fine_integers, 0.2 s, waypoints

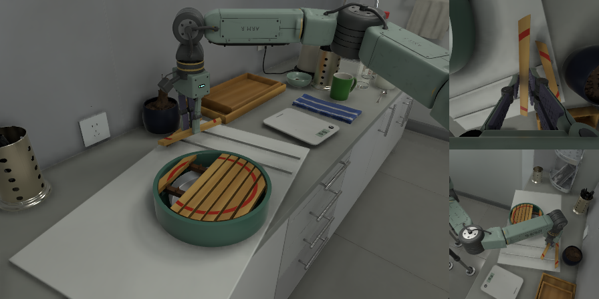R 816 -86 67, 0 0 -100, 94 -35 0, 17. Base. Camera 402 524 467, 39 -74 -54, -88 -48 2
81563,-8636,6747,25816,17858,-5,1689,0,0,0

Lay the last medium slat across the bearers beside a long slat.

79908,-6186,8008,28842,12570,-117,925,-17,-9,-1
